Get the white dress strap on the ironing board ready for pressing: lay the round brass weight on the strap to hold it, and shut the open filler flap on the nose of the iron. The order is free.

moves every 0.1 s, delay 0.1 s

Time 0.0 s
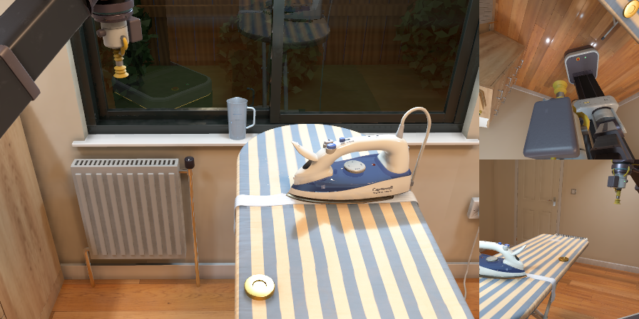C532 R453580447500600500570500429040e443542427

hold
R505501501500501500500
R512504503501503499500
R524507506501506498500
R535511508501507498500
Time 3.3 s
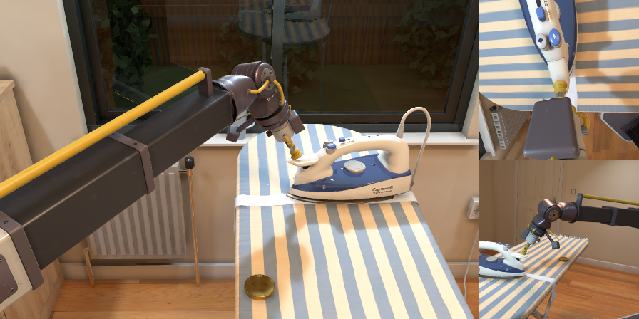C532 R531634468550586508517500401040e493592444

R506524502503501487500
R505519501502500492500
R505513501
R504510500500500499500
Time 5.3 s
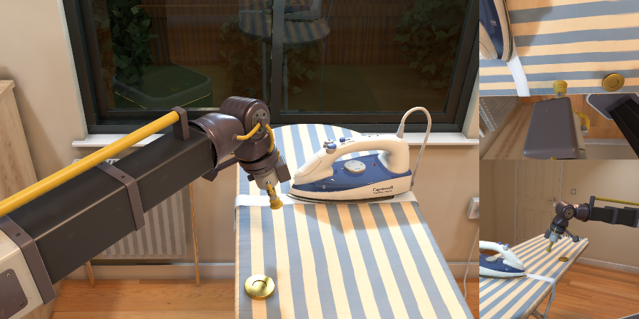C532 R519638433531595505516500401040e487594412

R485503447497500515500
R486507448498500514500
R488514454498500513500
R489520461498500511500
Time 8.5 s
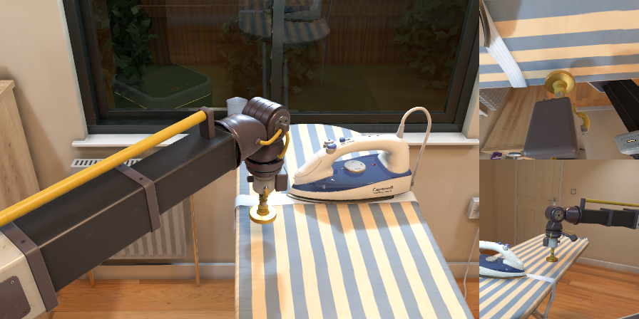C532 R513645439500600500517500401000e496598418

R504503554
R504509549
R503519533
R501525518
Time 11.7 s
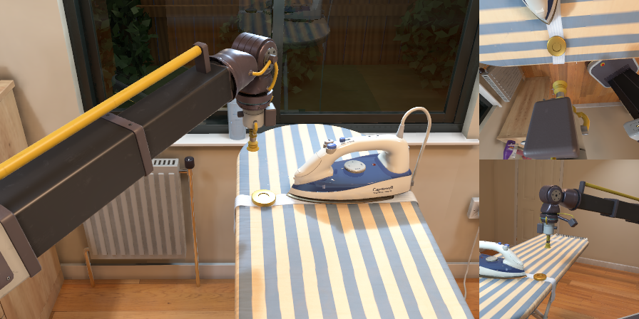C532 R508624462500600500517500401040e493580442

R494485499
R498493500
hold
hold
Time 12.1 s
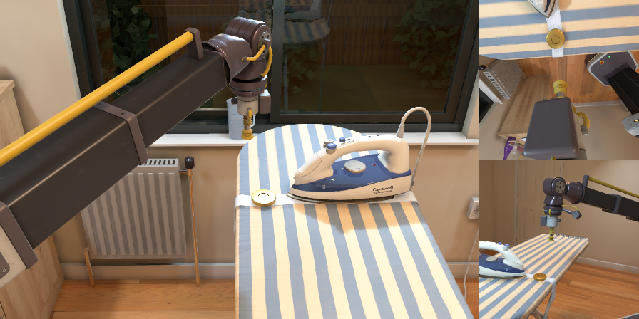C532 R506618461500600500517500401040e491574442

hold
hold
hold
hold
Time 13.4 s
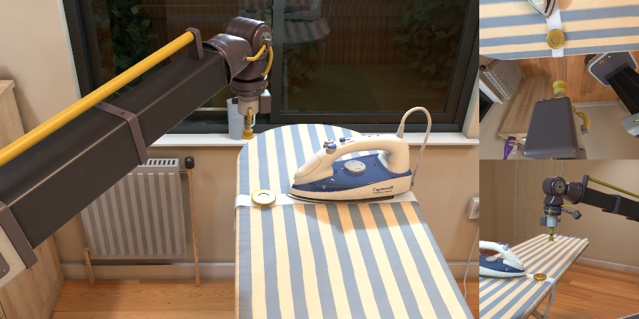C532 R506618461500600500517500401040e491574442

done
